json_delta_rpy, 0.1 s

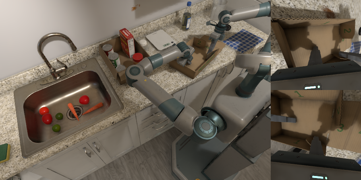R 421 -336 195, -3 25 -97, 9 -96 -25, 0. L 472 -189 165, 5 -52 -85, 8 -85 52, 0. Base. Camera -27 635 1113, 49 -33 -81, -64 -77 -8

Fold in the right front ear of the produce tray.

{}
